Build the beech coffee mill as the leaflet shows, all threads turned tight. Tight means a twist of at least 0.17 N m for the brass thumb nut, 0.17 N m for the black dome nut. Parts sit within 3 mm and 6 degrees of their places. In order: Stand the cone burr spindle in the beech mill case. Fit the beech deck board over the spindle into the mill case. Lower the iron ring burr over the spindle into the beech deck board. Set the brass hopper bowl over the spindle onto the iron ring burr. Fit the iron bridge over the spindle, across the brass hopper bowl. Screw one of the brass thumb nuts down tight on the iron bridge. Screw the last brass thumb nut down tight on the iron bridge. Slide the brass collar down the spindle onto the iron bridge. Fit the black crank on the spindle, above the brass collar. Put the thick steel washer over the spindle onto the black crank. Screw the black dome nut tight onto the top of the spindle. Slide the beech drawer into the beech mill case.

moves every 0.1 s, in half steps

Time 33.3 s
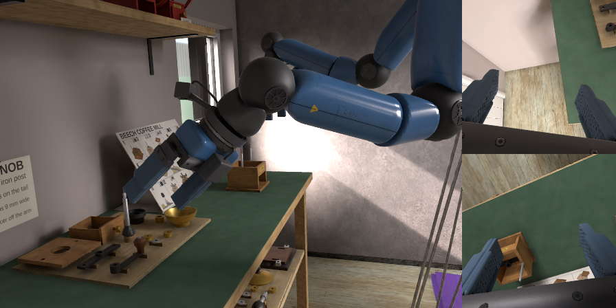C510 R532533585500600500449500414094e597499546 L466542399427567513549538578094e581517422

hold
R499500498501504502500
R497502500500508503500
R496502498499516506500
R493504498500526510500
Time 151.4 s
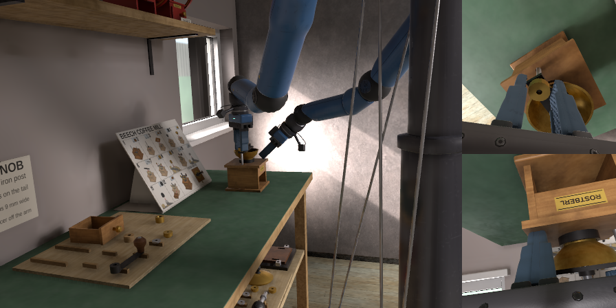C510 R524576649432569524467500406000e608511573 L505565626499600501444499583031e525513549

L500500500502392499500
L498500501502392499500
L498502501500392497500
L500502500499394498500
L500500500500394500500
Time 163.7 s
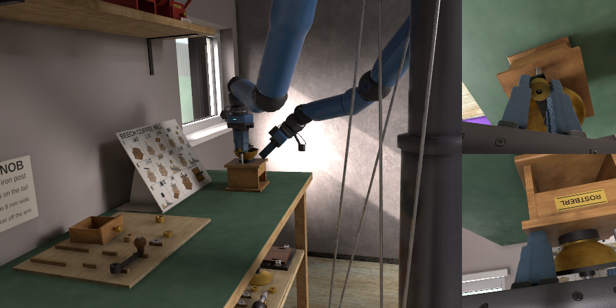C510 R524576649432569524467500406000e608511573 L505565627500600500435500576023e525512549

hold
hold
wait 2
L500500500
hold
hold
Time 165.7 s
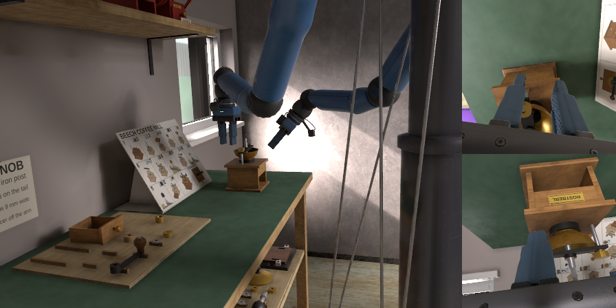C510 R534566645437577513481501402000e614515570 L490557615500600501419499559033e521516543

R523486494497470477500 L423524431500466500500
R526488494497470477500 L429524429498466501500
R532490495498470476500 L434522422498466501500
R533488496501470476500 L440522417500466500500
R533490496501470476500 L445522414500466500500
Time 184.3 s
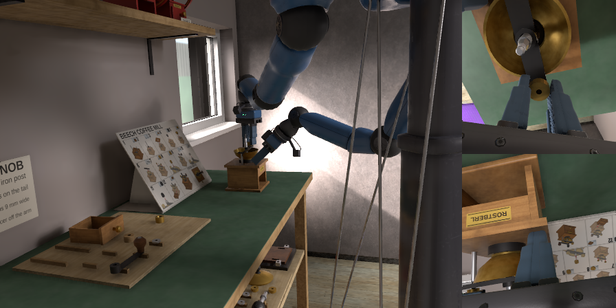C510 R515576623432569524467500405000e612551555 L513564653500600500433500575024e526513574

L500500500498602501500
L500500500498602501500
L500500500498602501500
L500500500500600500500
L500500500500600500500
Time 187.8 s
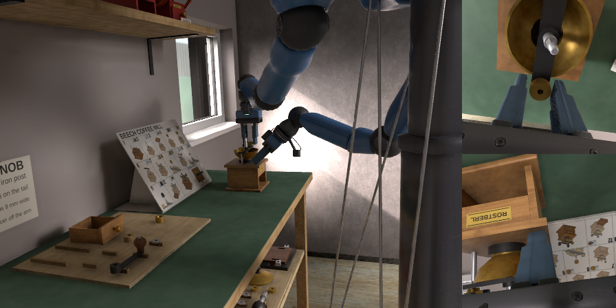C510 R515576623432569524467500405000e612551555 L514564652500600500403500525031e527513574

L498500501500392500500
L498500501500392500500
L500500500502392499500
L500500500502392499500
L500500500502392499500
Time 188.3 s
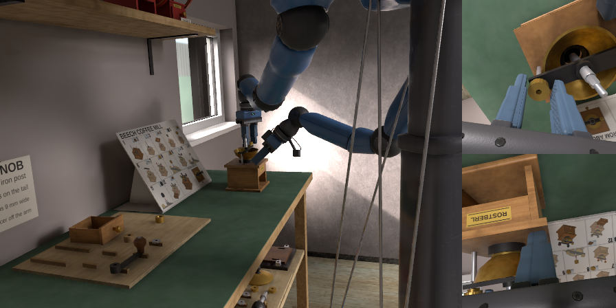C510 R515576623432569524467500405000e612551555 L514564652500600501429501430031e526514574

L500500500502394499500
L500502500499394498500
L500500503499392498500
L500500503502392499500
L500500500502392499500
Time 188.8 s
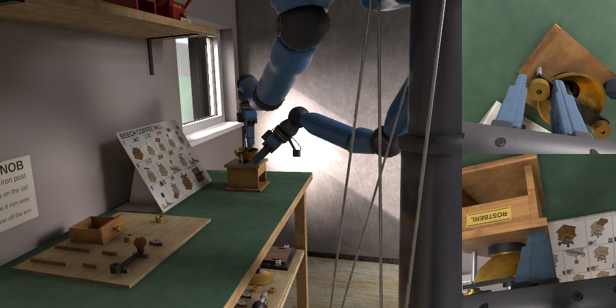C510 R515576623431569524467500405000e612551555 L514564653500600501523501403031e526514574

L499500498500392500500
L498500501500392500500
L500500503500392500500
L500500500500392500500
L500500500502400499500
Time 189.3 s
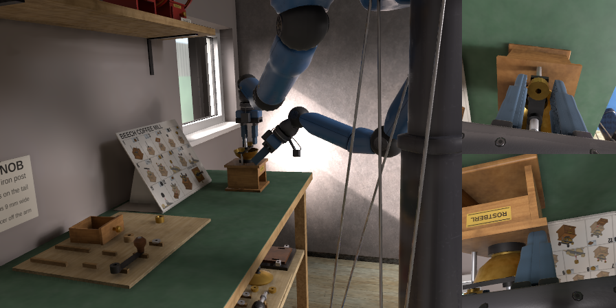C510 R515576623432569524467500405000e612551555 L514564653500600501595501469031e527514574

L500500500502438499500
hold
hold
L498502501498500501469
hold
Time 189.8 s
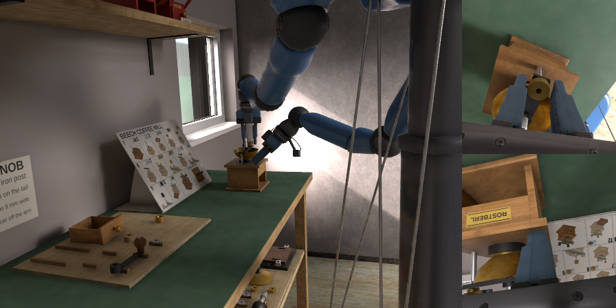C510 R515576623432569524467500405000e612551555 L514564653499600501599501487031e527514574

hold
hold
hold
hold
L500500500500508500500
L500500500500546500500
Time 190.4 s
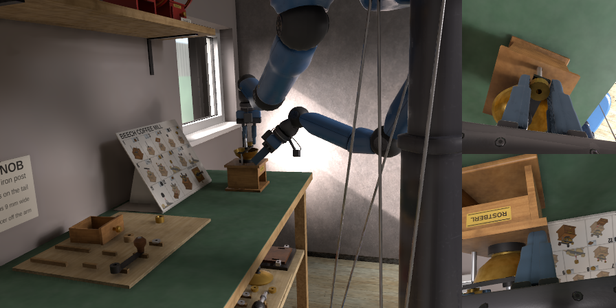C510 R515576623432569524467500405000e612551555 L514564653499600501599501485024e527513574

L500500500500586500500
L500500500500604500500
L500500500500608500500
L500500500500608500500
L500500500498608501500
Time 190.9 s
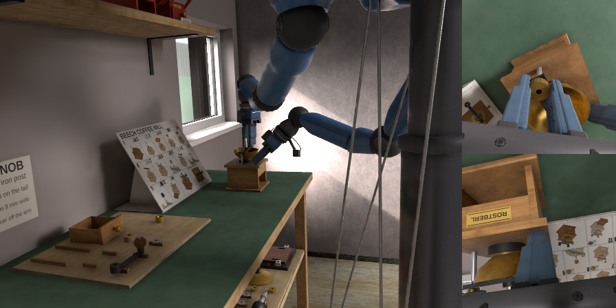C510 R515576623432569524467500405000e612551555 L514564653500600501546501411024e526514574

L500500500498608501500
L500500500500608500500
L500500500500608500500
L500500500498606501500
L500500500498608501500
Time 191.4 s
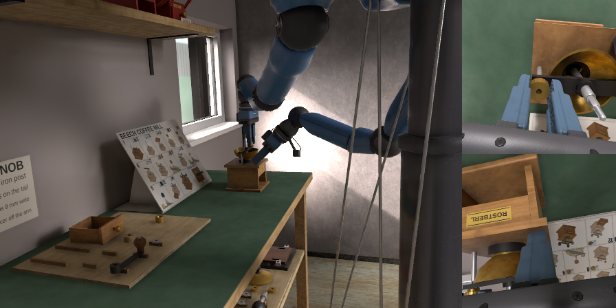C510 R515576623432569524467500405000e612551555 L514564653501600501448501414024e526513574

L500500500498608501500
L500500500498608501500
L500500500498608501500
L500500500498608501500
L500500500498608501500
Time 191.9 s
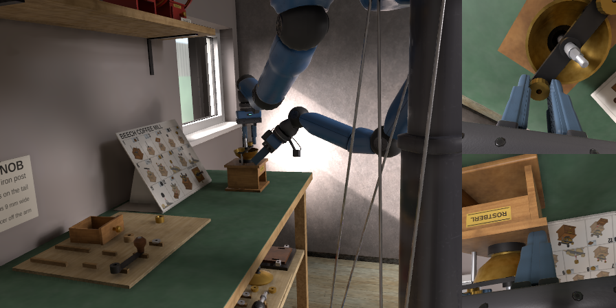C510 R515576623432569524467500405000e612551555 L514564653501600500400501500024e526513574

L500500500500608503500
L500500500500608503500
L500500500498608501500
L500500500500608500500
L500500500500608500500
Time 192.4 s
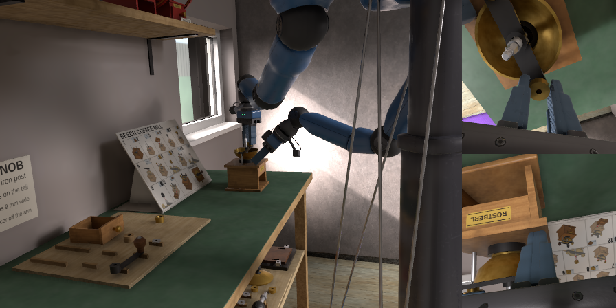C510 R515576623432569524467500405000e612551555 L514564653500600500449500586024e526513574

L500500500498608501500
L500500500498608501500
L500500500500608500500
L500500500500608500500
L500500500498608501500
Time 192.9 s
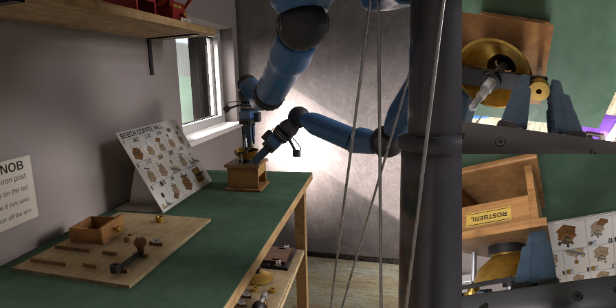C510 R515576623432569524467500405000e612551555 L514564653499600500547500588024e527513574

L500500500498608501500
L500500500498600501500
L500500500500562500500
L500500500500522500500
hold
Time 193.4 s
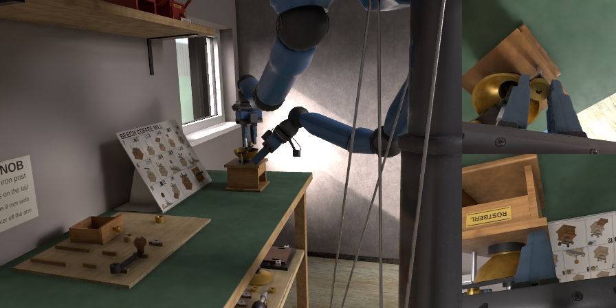C510 R515576623432569524467500405000e612551555 L514564653499600501592500538024e527514574

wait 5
L500500500500500500510
L500500500500500500507
hold
hold
hold
hold
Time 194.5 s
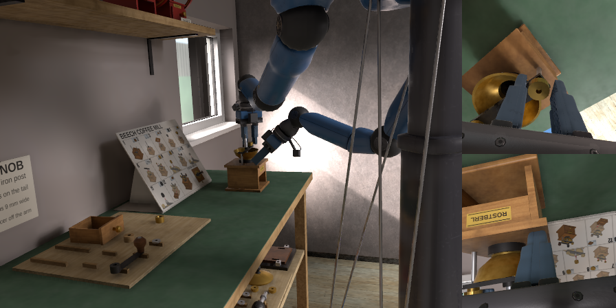C510 R515576623432569524467500405000e612551555 L514564653499600501592500538031e527514574

L498500501500476500500
L498500501500432500500
L498500501500402500500
L500500500500394500500
L500500500500394500500
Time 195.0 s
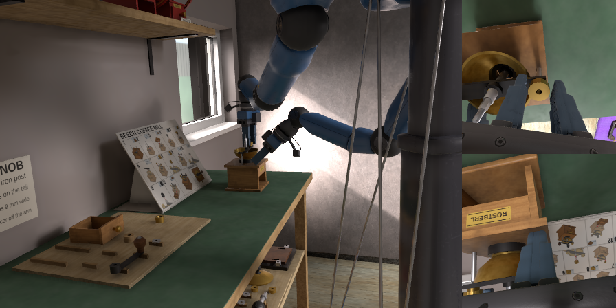C510 R515576623432569524467500405000e612551555 L513564653499600500551500586031e527513574

L501500502502392499500
L500500503502392499500
L500500500500392500500
L500500500500392500500
L500500500500392500500
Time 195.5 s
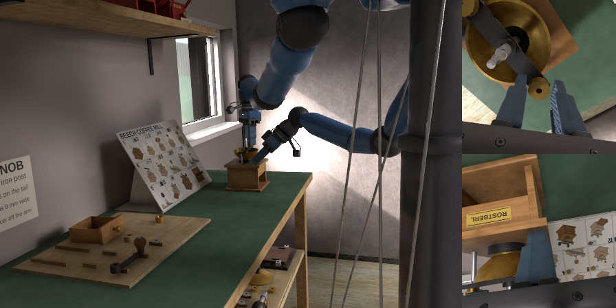C510 R515576623432569524467500405000e612551555 L514564653499600500452500588031e527513574

L498500501502392499500
L500500500502392499500
L499502498499392498500
L500500500499394498500
L498500501502394499500
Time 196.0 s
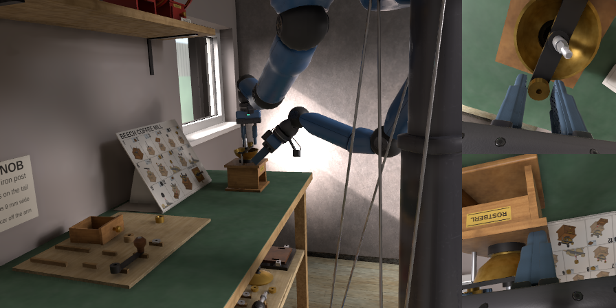C510 R515576623432569524467500405000e612551555 L514564653500600499400500505031e526512574

L500500500502392499500
L500500500500392500500
L501500502500392500500
L501500502502392499500
L500500500502394499500
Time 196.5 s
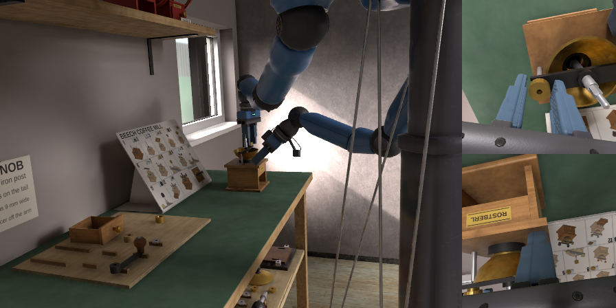C510 R515576623432569524467500405000e612551555 L514564653500600501444501417031e526513574

L498500501500392500500
L498502501500392500500
L500500500502392499500
L500500500502392499500
L498500501500392500500
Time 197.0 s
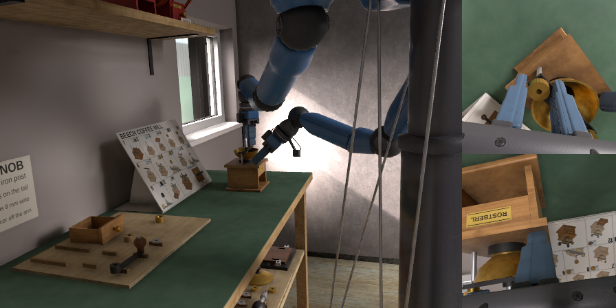C510 R515576623432569524467500405000e612551555 L514564653500600501543501410031e526514574

L498500501500392500500
L500500500502394499500
L500500500502394499500
L500502500500416500500
L498500501500460500500
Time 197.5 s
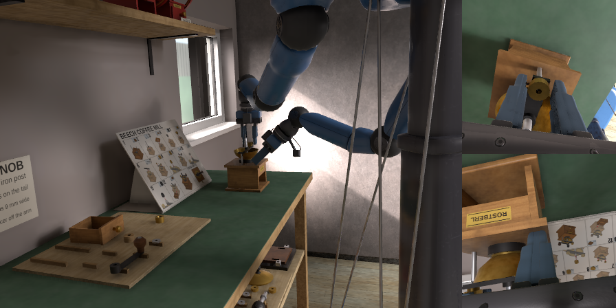C510 R515576623432569524467500405000e612551555 L514564653499600501598501482031e527514574

L498500501500490500500
hold
L500500500500500500469
hold
hold
hold
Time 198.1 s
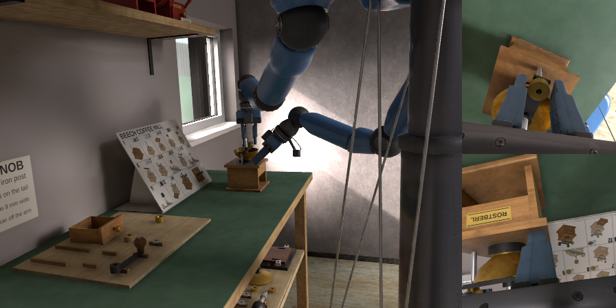C510 R515576623432569524467500405000e612551555 L514564653499600501599501487025e527514574

hold
hold
L500502500500526500500
L500502500500568500500
L500502500498598501500
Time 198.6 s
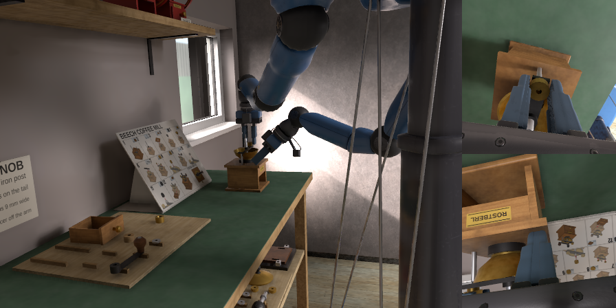C510 R515576623432569524467500405000e612551555 L514564653500600501593501464024e527514574

L500502500498608501500
L500502500498608501500
L500502500498608501500
L500502500498608501500
L500502500500608500500
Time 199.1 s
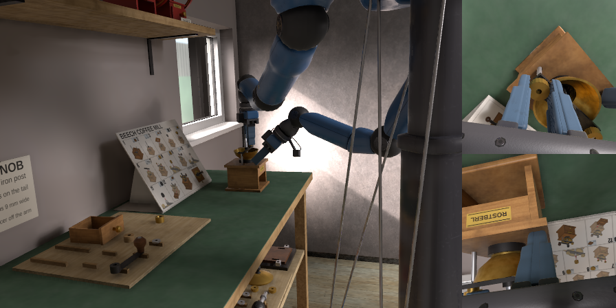C510 R515576623432569524467500405000e612551555 L514564653500600501518501402024e526514574

L500502500500608500500
L500502500498608501500
L500502500498608501500
L500502500498608501500
L500502500498608501500
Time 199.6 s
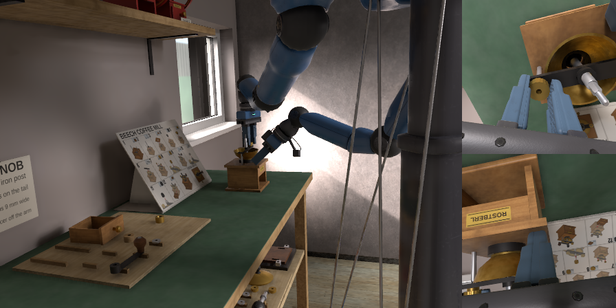C510 R515576623432569524467500405000e612551555 L514564653500600501425501434024e526514574

L498502501498608501500
L498502501498608501500
L501502502498610501500
L501502502498610501500
L501502502498608501500
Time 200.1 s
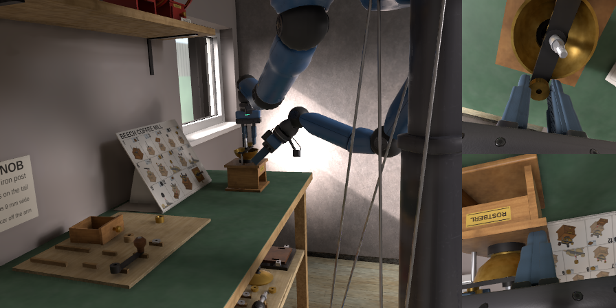C510 R515576623432569524467500405000e612551555 L514564652500600500405500531024e526512574

L500502500498608501500
L500502500500608500500
L501502502500608500500
L501502502500608500500
L501502502500610500500
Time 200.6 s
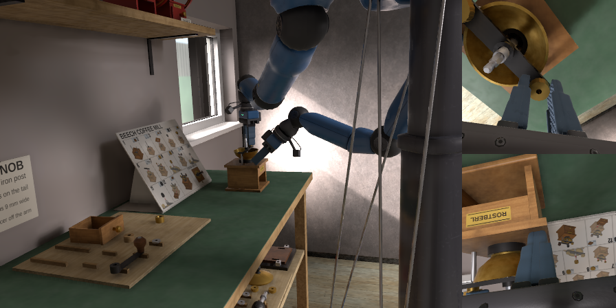C510 R515576623432569524467500405000e612551555 L513564653500600500477500597024e527513574

L501502502500610500500
L500502500498608501500
L500502500498608501500
L500502500500608500500
L500502500500608500500
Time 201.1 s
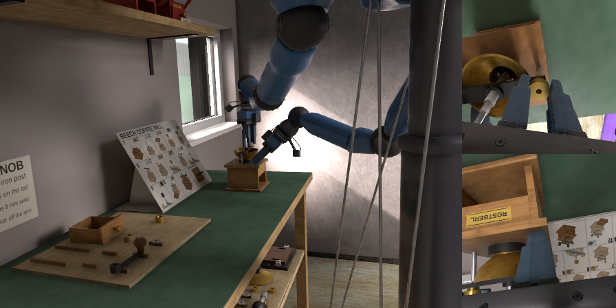C510 R515576623432569524467500405000e612551555 L513564653499600501572500570024e527513574

L500502500500584500500
L500502500500540500500
hold
hold
L500500500498502501510
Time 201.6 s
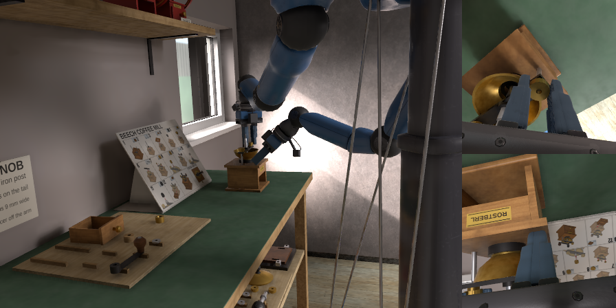C510 R515576623432569524467500405000e612551555 L513564653499600501592500538024e527514574

L500500500500502500507
L500500500500500500500
hold
hold
hold
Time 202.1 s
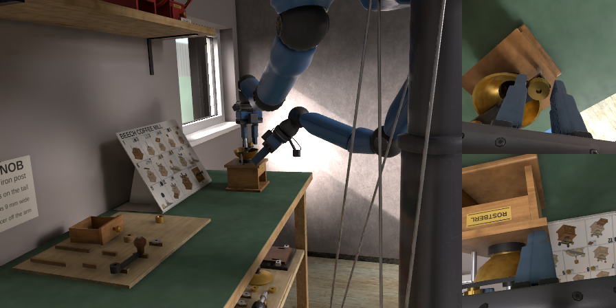C510 R515576623432569524467500405000e612551555 L514564653499600501592501538031e527514574

L498500501500492500500
L498500501500454500500
L498500501500414500500
L501500502502396499500
L501500502502392499500
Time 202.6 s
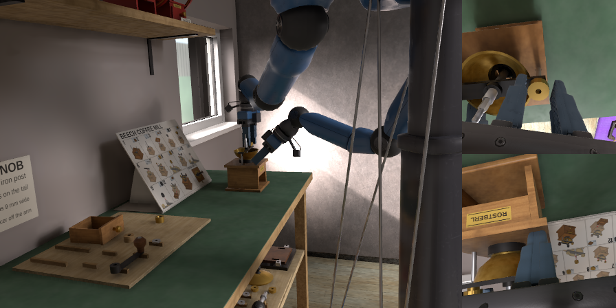C510 R515576623432569524467500405000e612551555 L514564653499600501551500586031e527513574

L500500500500392500500
L498500501500392500500
L500500500502394499500
L500500500502394499500
L499502498500392500500
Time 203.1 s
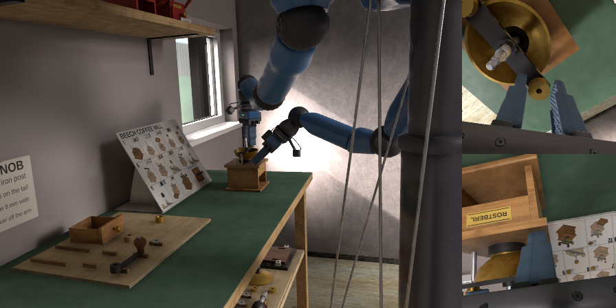C510 R515576623432569524467500405000e612551555 L514564653499600500453500588031e527513574

L500500500500392500500
L500500500502392499500
L500500500502392499500
L498500501499392498500
L500500503499392498500
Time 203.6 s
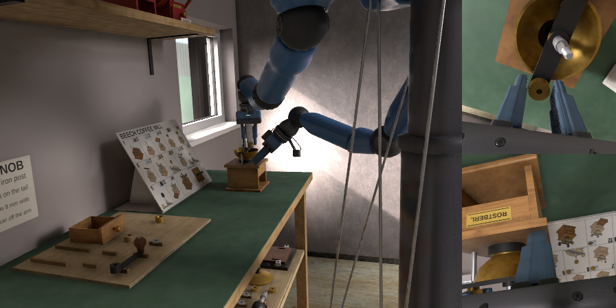C510 R515576623432569524467500405000e612551555 L514564653500600500400500504031e526513574

L500500500502392499500
L500502500502392499500
L500502500500394500500
L500498500500394500500
L500500500502392499500
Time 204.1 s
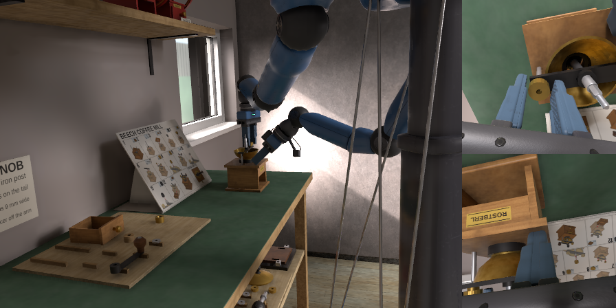C510 R515576623432569524467500405000e612551555 L514564653500600500444500417031e526513574

L500500503502392499500
L500500503500392500500
L500500500500392500500
L500500500502392499500
L500500500502392499500
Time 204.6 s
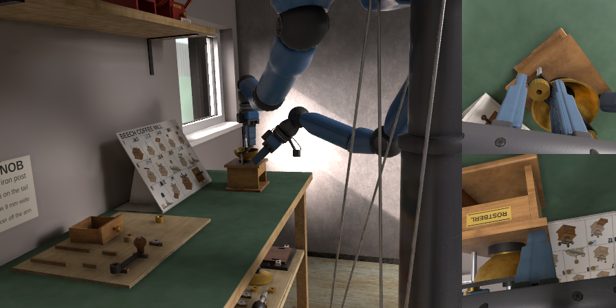C510 R515576623432569524467500405000e612551555 L514564653500600501543501410031e527514574

L498500501500392500500
L500502500500392500500
L500500500502394499500
L498500501502400499500
L498500501500438500500
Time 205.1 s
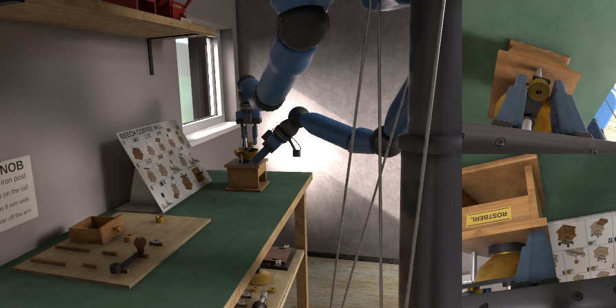C510 R515576623432569524467500405000e612551555 L514564653500600501599501483031e527514574

L500500500500478500500
hold
L500502500500500500469
hold
hold
hold
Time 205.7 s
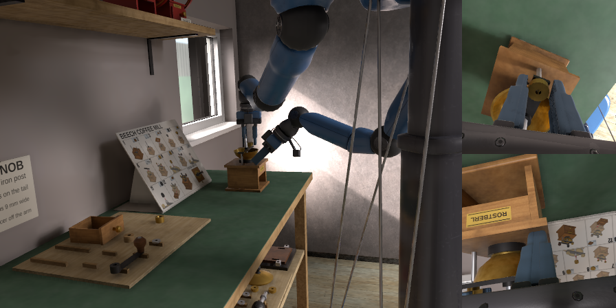C510 R515576623432569524467500405000e612551555 L514564653499600501599501487024e527514574

hold
hold
L500500500500508500500
L500500500498546501500
L500500500498588501500
L500500500498606501500
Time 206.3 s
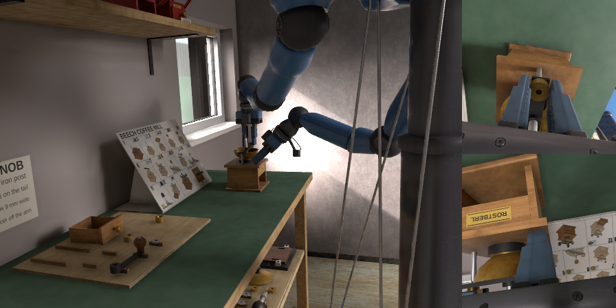C510 R515576623432569524467500405000e612551555 L514564653500600501589501454024e527514574

L500500500500608500500
L498500501500608500500
L498500501498608501500
L498500501498608501500
L498500501500608500500
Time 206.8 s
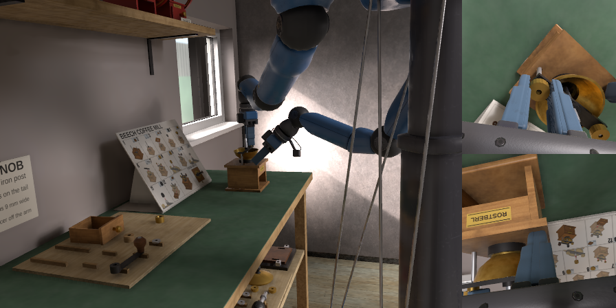C510 R515576623432569524467500405000e612551555 L514564653500600501508501400024e526513574

L498500501500610500500
L498500501498610501500
L498500501498608501500
L501500502500608500500
L500500500500608500500
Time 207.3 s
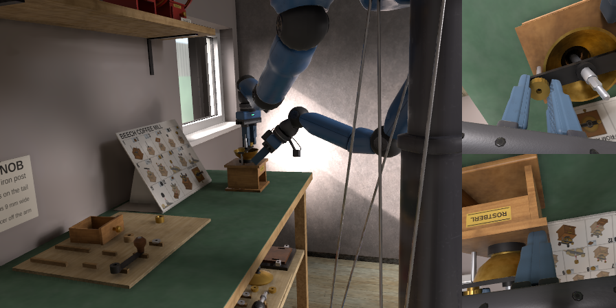C510 R515576623432569524467500405000e612551555 L514564653500600500418500442023e526513574

L500500500500608500500
L500500500500610500500
L500500500498610501500
L500500500498608501500
L500500500500608500500
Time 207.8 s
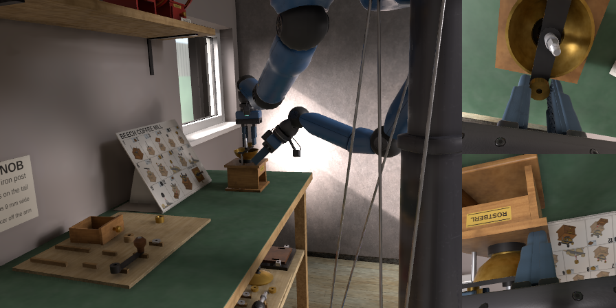C510 R515576623432569524467500405000e612551555 L514564653500600500408500540023e526512574

L500500500500610500500
L500500500498610501500
L498500501498610501500
L498500501500608500500
L498500501500608500500
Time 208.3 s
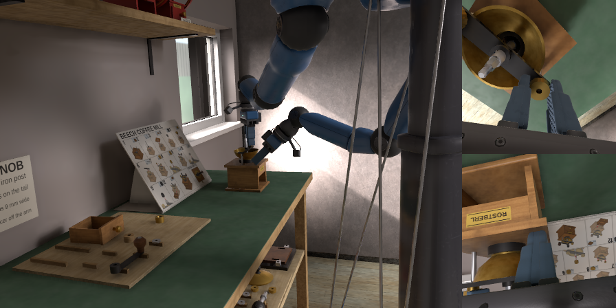C510 R515576623432569524467500405000e612551555 L514564653499600500487500599023e527513574

L498500501500610500500
L498500501500610500500
L498500501500610500500
L498500501500608503500
L498500501500602503500
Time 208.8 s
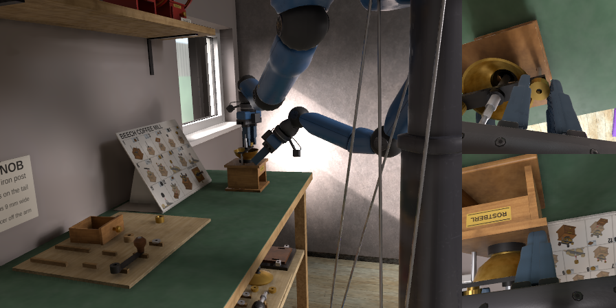C510 R515576623432569524467500405000e612551555 L514564653499600500578500563023e527514574

L498500501500564500500
L498500501500524500500
hold
hold
L498500501500500500510
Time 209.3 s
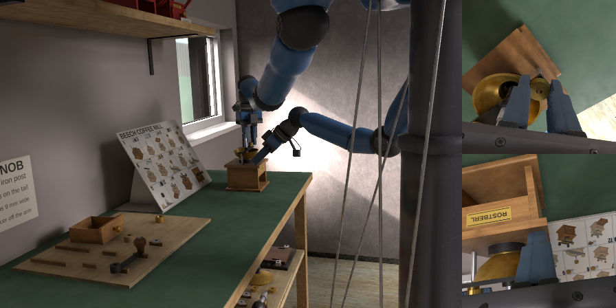C510 R515576623432569524467500405000e612551555 L514564653499600501592500538023e527514574

L498500501500500500508
hold
hold
L500500500500494500500
L500500500500456500500
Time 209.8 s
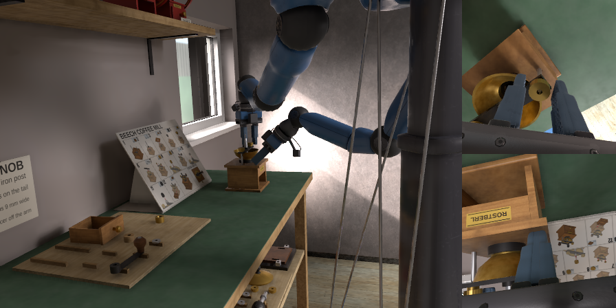C510 R515576623432569524467500405000e612551555 L513564653499600501590500544031e527514574

L500502500500416500500
L501500502500400500500
L501500502500398500500
L500500500502398499500
L500500500502398499500
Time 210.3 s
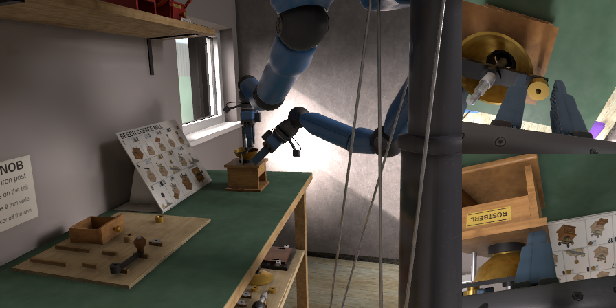C510 R515576623432569524467500405000e612551555 L514564653499600500517500599031e527513574

L499500498500398500500
L500500500500398500500
L500500500502396499500
L498500501502396499500
L498500501499398498500
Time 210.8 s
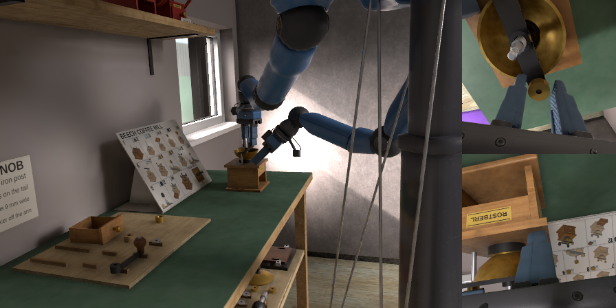C510 R515576623432569524467500405000e612551555 L513564653500600500427500569031e527513574

L500500500499398498500
L500500500502398499500
L500502500502398499500
L500500500500396500500
L501500502500396500500
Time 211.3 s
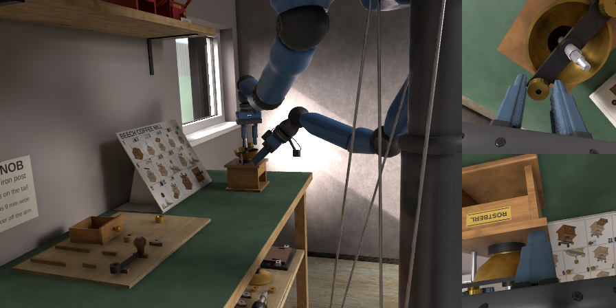C510 R515576623432569524467500405000e612551555 L514564653500600500403500477031e526513574

L501500502500398500500
L500500500502398499500
L498500501502398499500
L498502501500398500500
L500500500500398500500
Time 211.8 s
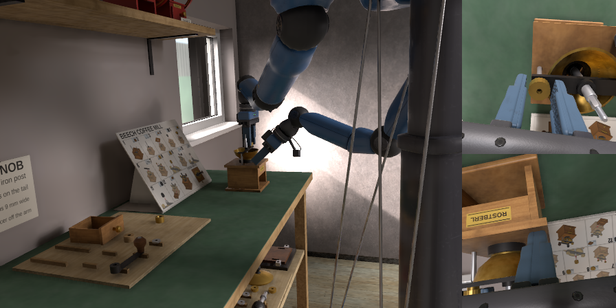C510 R515576623432569524467500405000e612551555 L514564653500600500464500407031e526513574

L500500500502396499500
L500500500502396499500
L498500501502404499500
L500500500500442500500
L500500500500480500500
